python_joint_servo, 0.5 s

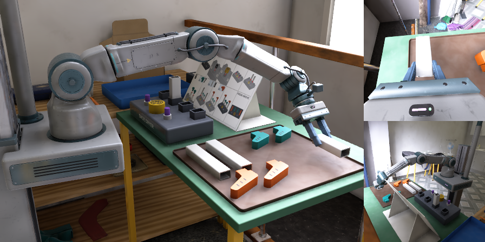R joints -1 75 -4 44 -46 61 -76, 789 -155 58, 13 -68 -72, -98 -18 -1, 39. Torso joints 548. Base. Camera 37 -1063 560, 28 89 -36, 95 -31 -2
arm.servo_j([-0.021, 1.313, -0.073, 0.771, -0.798, 1.063, -1.331])
arm.gripper.move(0.039)
torso.move(0.548)
base.move(0.000, 0.000, 0.000)

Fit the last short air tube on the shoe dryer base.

arm.servo_j([0.052, 0.981, 0.138, 1.142, -0.603, 1.059, -1.487])
arm.gripper.move(0.028)
